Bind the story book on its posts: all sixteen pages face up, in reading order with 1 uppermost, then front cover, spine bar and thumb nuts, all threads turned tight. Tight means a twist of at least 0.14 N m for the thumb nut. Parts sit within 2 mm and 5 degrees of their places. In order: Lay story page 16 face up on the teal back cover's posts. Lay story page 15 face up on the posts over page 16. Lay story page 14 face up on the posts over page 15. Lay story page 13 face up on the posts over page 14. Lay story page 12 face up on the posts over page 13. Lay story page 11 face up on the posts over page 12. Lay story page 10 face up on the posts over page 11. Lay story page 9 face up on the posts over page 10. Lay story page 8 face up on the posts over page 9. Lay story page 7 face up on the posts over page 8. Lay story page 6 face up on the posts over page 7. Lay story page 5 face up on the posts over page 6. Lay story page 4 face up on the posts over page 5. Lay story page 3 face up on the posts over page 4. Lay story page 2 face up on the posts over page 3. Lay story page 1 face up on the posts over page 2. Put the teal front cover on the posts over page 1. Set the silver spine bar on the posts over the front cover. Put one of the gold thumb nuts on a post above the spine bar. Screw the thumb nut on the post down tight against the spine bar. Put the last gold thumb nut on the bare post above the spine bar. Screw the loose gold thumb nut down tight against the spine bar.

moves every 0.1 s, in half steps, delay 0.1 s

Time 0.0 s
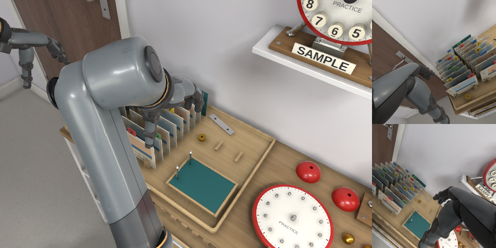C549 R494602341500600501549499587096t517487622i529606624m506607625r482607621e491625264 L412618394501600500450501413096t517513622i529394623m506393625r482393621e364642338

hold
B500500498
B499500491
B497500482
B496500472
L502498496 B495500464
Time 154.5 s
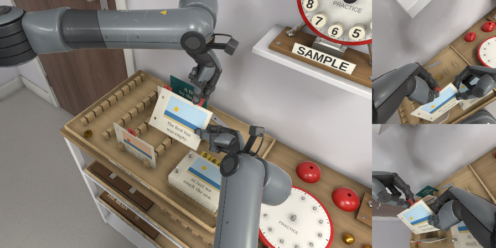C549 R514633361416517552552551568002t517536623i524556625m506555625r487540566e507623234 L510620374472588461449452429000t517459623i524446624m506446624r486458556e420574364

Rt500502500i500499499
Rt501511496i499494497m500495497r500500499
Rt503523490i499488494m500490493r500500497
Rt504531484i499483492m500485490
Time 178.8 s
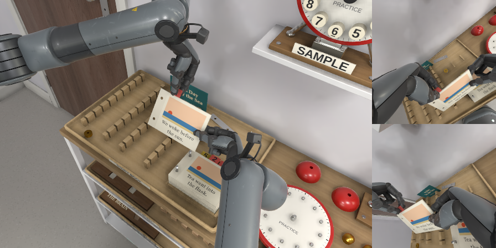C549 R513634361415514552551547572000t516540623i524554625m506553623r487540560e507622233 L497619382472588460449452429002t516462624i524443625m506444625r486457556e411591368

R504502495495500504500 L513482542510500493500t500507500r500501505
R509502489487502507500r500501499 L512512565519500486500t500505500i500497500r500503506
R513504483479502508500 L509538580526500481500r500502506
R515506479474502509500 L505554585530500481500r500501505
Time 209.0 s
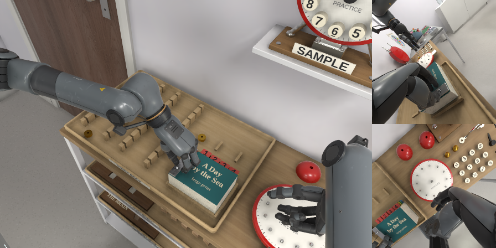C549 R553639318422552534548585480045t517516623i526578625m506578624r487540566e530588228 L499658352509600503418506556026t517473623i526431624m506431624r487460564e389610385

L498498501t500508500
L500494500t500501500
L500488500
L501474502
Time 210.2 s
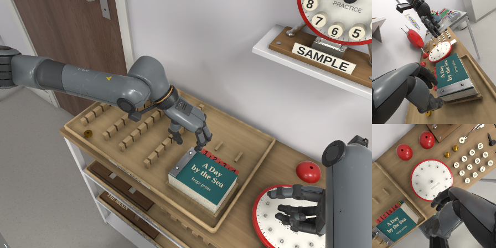C549 R553639318422552534548585480045t517516623i526578625m506578624r487540566e530588228 L507653368504600502403504523035t517479623i526428625m506428624r487460566e392609384

L523512552500466503500
L524510554500464503500
L524510554498464501500
L523514552498466501500
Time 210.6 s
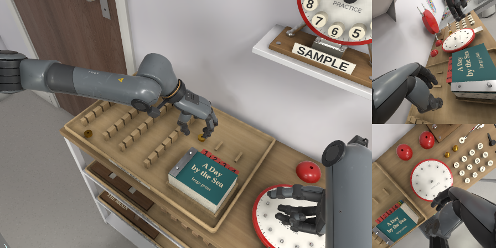C549 R553639318422552534548585480045t517516623i526578625m506578624r487540566e530588228 L511655378502600501400502500035t517479623i526428625m506428624r487460566e395610383

L522520548500468503500
L516534540500474503500
L511546529498480501500
L506544515500488500500
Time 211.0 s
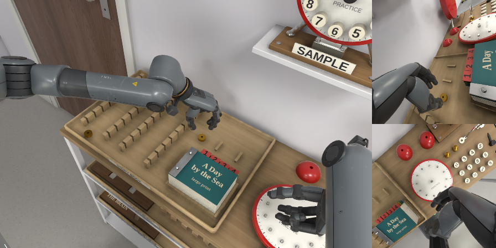C549 R553639318422552534548585480045t517516623i526578625m506578624r487540566e530588228 L515661388500600500402500478035t517479623i526428625m506428624r487460566e401612380

L502534506
L498518501
L500506500
hold
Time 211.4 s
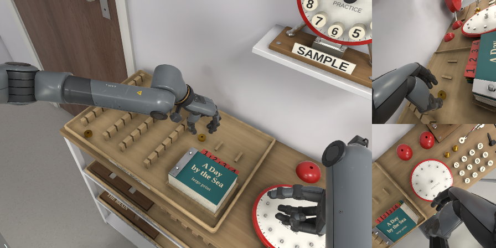C549 R553639318422552534548585480045t517516623i526578625m506578624r487540566e530588228 L516667390500600500403500475035t517479623i526428625m506428624r487460566e402615378

hold
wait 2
L500510500
L500522500
L500530500e503504498
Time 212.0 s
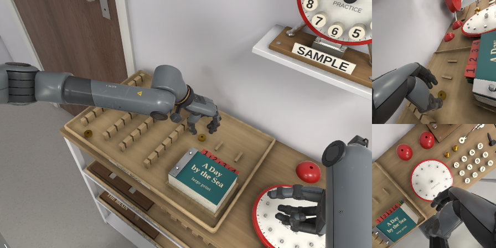C549 R553639318422552534548585480045t517516623i526578625m506578624r487540566e530588228 L516668390500600500403500475035t517479623i526428625m506428624r487460566e403615377

L500530500
L500526503
L500522500
L500518500
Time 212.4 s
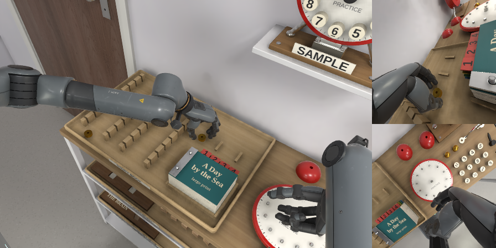C549 R553639318422552534548585480045t517516623i526578625m506578624r487540566e530588228 L516674390500600500403500475035t517479623i526428625m506428624r487460566e403616376

L499512498
L499508498
hold
hold
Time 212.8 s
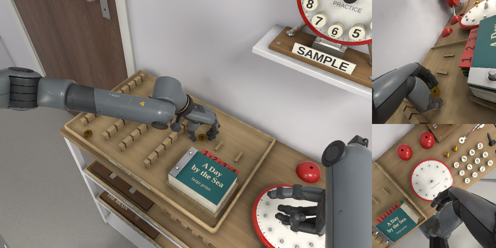C549 R553638318422552534548585480045t517516623i526578625m506578624r487540566e530588228 L516676390501600500403501475034t517479623i526428625m506428624r487460566e404617376

L499502498t500495500i499505500m500505500
L499498498
Li499506500m500505500
Lt500496500i499506500m500505500
Li499506500m500505500
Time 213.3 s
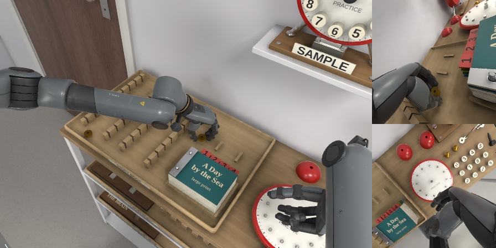C549 R554639318422552534548585480045t517516623i526578625m506578624r487540566e530588228 L516676390500600500403500475026t517475623i525432625m506433624r487460566e403617376

Lt500497500i499507499m500505500
Lt500501500i499507499m500502500
Lt500495499i500503499m500502499
L500498500t501488497i500504498m500504498r500500497
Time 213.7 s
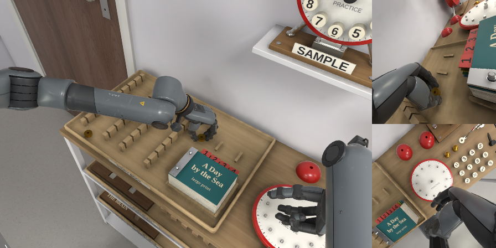C549 R553639318422552534548585480045t517516623i526578625m506578624r487540566e530588228 L516676390500600500403500475020t517474624i525438625m506437625r487460566e403617376

L498494501t501485496i500504498m500505498
L500488500t501489497m500504498r500500497
L500482500t501489498i500506499m500505498r500500497
L500480500r500500497
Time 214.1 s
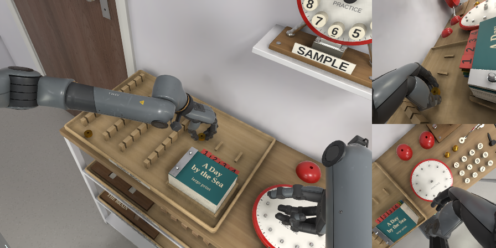C549 R553639318422552534548585480045t517516623i526578625m506578624r487540566e530588228 L516674389500600500403500475017t517471623i525438624m506437624r487460563e403616376

L496480495500506500500m500506498r500500497
L495480486500514500500t501489497r500500497
L494478482500522500500t501488497i499507498
L492474476500526500500r500499498
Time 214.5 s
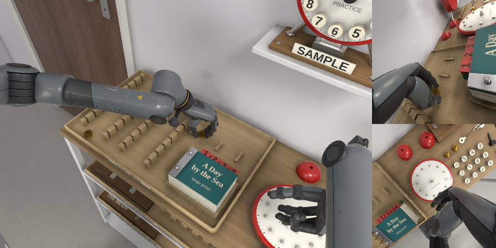C549 R553639318422552534548585480045t517516623i526578625m506578624r487540566e530588228 L516671388500600500402500479017t517472624i525438625m506437624r487460560e402615378

L490470473498530501500t501487496m500507497r500499498
L489466471498534501500
L489464471500536500500t502485495i499508497r500499499
L489464468500536500500
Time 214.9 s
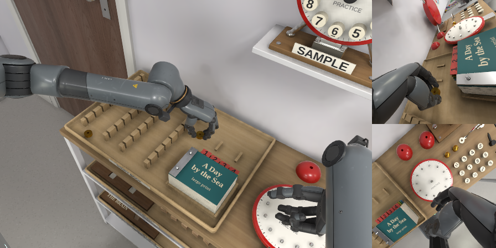C549 R553639318422552534548585480045t517516623i526578625m506578624r487540566e530588228 L514664383500600500400500502017t517471623i525438625m506437624r487459557e400611381

L489466468498534501500r500499499
L489466468498534501500r500499499
L489466468498534501500
L489466468500534500500e503474510
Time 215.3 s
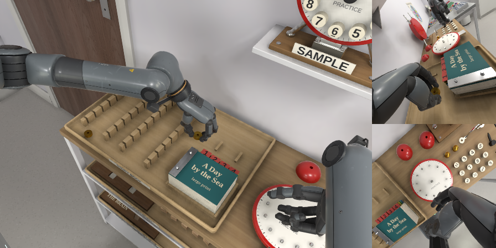C549 R553639318422552534548585480045t517516623i526578625m506578624r487540566e530588228 L511657376500600500404500529017t517471623i525438625m506437624r486458556e399607384

L491464470500534500500
L488466469498536501500
L491468470498534501500
L492476471498532501500
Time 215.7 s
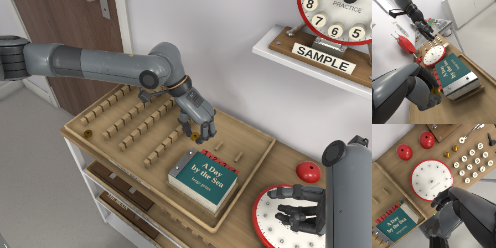C549 R553639318422552534548585480045t517516623i526578625m506578624r487540566e530588228 L509649369500600500415500553017t517471623i525438625m506437624r486457556e401602386

L491498474500528500500
L492520481500520500500
L495530489498512501500
L499528496
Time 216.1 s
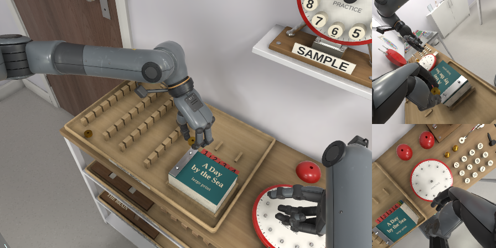C549 R553639318422552534548585480045t517516623i526578625m506578624r487540566e530588228 L507648363500600500428500569017t517471623i525438625m506437624r486457556e403601385

L500518500
L499508498
L499502498
hold
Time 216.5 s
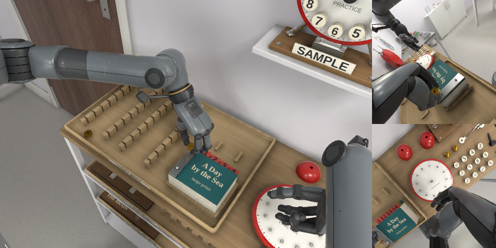C549 R554639318422552534548585480045t517516623i526578625m506578624r487540566e530588228 L507653363500600500429500571017t517471623i525438625m506437624r486457556e403603384

hold
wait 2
L496504498500500497500
L493508497501500494500
hold
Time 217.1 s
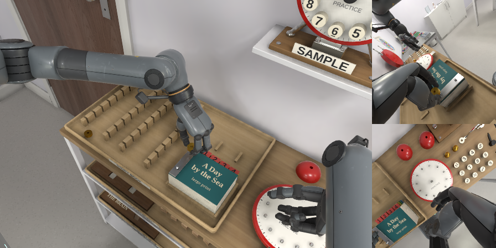C549 R554639318422552534548585480045t517516623i526578625m506578624r487540566e530588228 L506653362501600500430501571017t517471623i525438625m506437624r486457556e402604384

L498502501500500497500
hold
hold
hold
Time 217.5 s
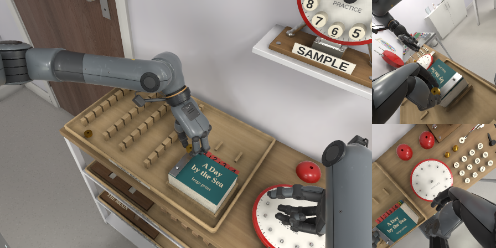C549 R553639318422552534548585480045t517516623i526578625m506578624r487540566e530588228 L506654362503600500430502571017t517471623i525438625m506437624r486457556e401605384

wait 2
L500500500501500502500
hold
L499502498
L497506500
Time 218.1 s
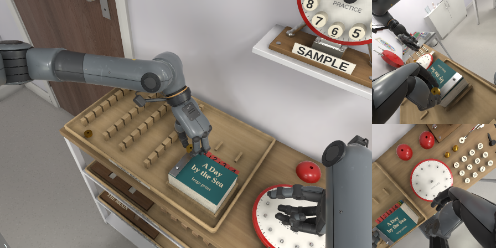C549 R553639318422552534548585480045t517516623i526578625m506578624r487540566e530588228 L506654362502600500429501571017t517471623i525438625m506437624r486457556e401604384

L497508500
L500506500
L500504500
hold
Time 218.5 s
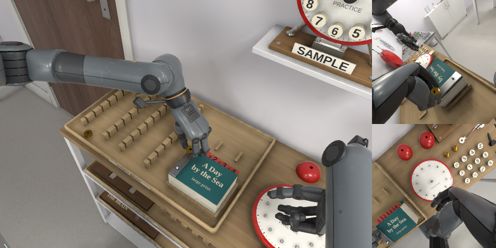C549 R553639318422552534548585480045t517516623i526578625m506578624r487540566e530588228 L506656362502600501430501571017t517471623i525438625m506437624r486457556e401605384

hold
hold
hold
L500498500500508500500
L500498500500516500500
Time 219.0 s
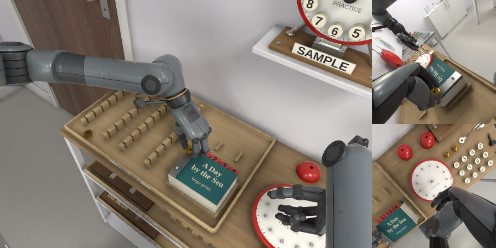C549 R554639318422552534548585480045t517516623i526578625m506578624r487540566e530588228 L506656362502600500430501571017t517471623i525438625m506437624r486457556e401605384

L500498500500522500500
L499498498500528500500
L498498501500532500500
L498498501500532500500
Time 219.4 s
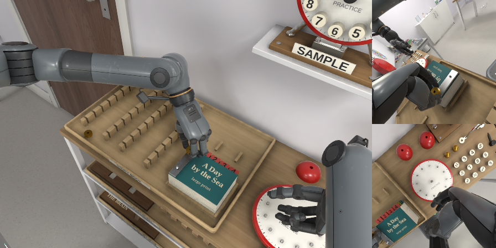C549 R554639318422552534548585480045t517516623i526578625m506578624r487540566e530588228 L506656362502600500447501585017t518471623i525438625m506437624r486457556e406604382

L498498501500532500500
L500498500500532500500
L498498501500532500500
L498498501500530500500t500486496m500508497
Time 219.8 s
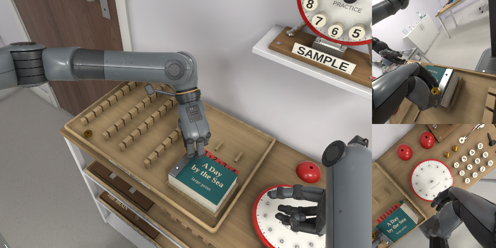C549 R553639318422552534548585480045t517516623i526578625m506578624r487540566e530588228 L506656362503600499467502594017t518471623i525438625m506437624r486457556e411603381

L500498500501524502500
L500498500501518502500t500490498i500506499m500506498
L500498500500510500500t500496499i500502499m500502499
Lt501500500i500499500m500499500
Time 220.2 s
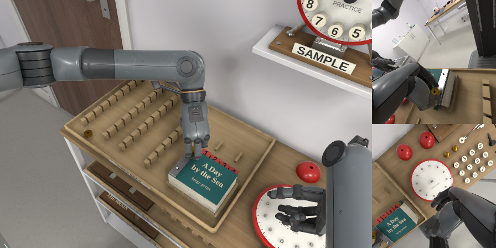C549 R554639318422552534548585480045t517516623i526578625m506578624r487540566e530588228 L506656363502600499483501598017t517471623i525438625m506437624r486457556e417601378

Lt500501500i500499500m500498500
Lt500502500i500498500m500498500
Lt500502500i500498500m500498500
Lt500506500i501493500m500494500r500501502
Li501493500m500494500r500501505
Lt499503500r500502507
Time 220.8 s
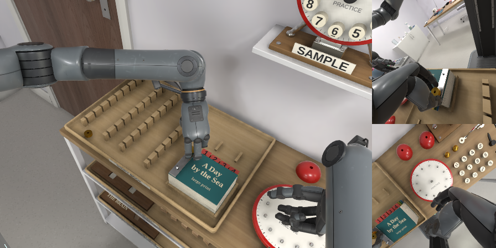C549 R553639318422552534548585480045t517516623i526578625m506578624r487540566e530588228 L506655363502600499483501599025t518475623i525434625m506433625r486458556e418601378

Lr500502506
Lr500501505
L501502502501500502500r500500504
L502502503
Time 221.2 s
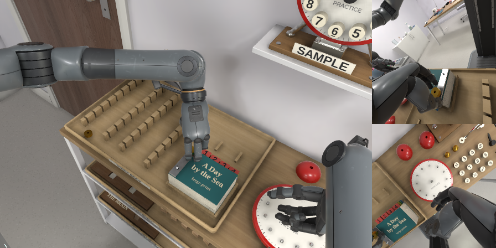C549 R553639318422552534548585480045t517516623i526578625m506578624r487540566e530588228 L506655363502600499483501599033t517478623i526429625m506429625r487460564e418601378

L504502502501500502500
L501502502502500503500
hold
L500500500
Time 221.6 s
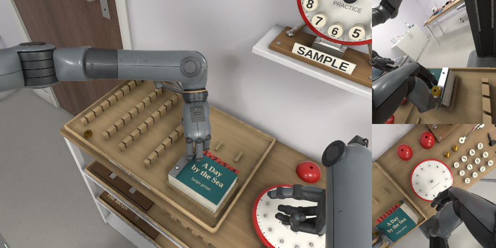C549 R553639318422552534548585480045t517516623i526578625m506578624r487540566e530588228 L507656363500600500483500599033t517478623i526429625m506429625r487460567e419600377

hold
hold
L500498500500488500500
L500496500500474500500e473502517
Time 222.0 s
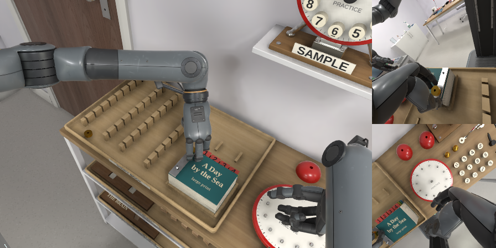C549 R553639318422552534548585480045t517516623i526578625m506578624r487540566e530588228 L507656363500600501482499598033t517478623i526429625m506429625r487460567e419600377

L498498501499456498500
L497498500499438498500
L497500500500420500500
L497500500500408500500
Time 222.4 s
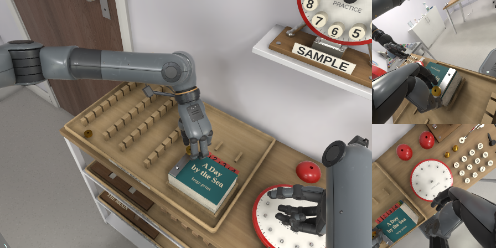C549 R553639318422552534548585480045t517516623i526578625m506578624r487540566e530588228 L507656363500600501446499584033t517478623i526429625m506429625r487460567e410602381

L499502498500404500500
L500500497500404497500
L500500497500402497500
L500500497500400500500
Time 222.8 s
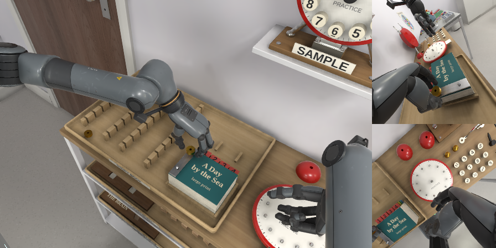C549 R553639318422552534548585480045t517516623i526578625m506578624r487540566e530588228 L506656363500600500404499527033t517478623i526429625m506429625r487460567e396607385

L502500499500398500500
L502500499502398499500
L502500499503398500500
L502502499503400500500
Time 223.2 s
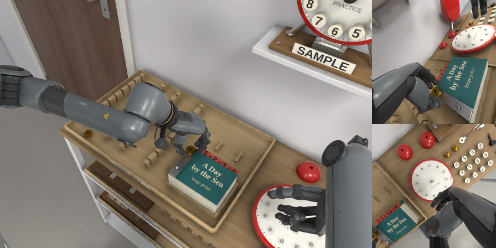C549 R553639318422552534548585480045t517516623i526578625m506578624r487540566e530588228 L506656363500600499412500453033t517478623i526429625m506429625r487460567e396618378

L500502500503410500500e560522450
L500502500501424502500
L500500500502446503500
L499500498502464503500
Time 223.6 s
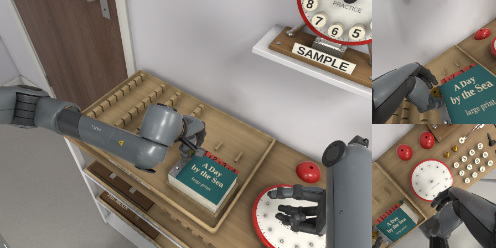C549 R554639318422552534548585480045t517516623i526578625m506578624r487540566e530587228 L507656363501600499456500410033t517478623i526429625m506429625r487460567e408623367

L498500501501482502500
L498500501
hold
L500500500500500500500
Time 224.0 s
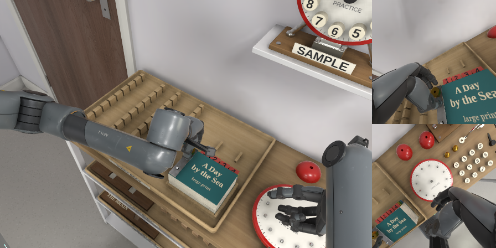C549 R553639318422552534548585480045t517516623i526578625m506578624r487540566e530587228 L507656363500600500466500406033t517478623i526429625m506429625r487460567e412624364

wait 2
L499498498t500498500i500503500m500502500
L497498500t500496500i499506500m500505500
Lt500496500m500505500
Lt500496500i499506500m500505500
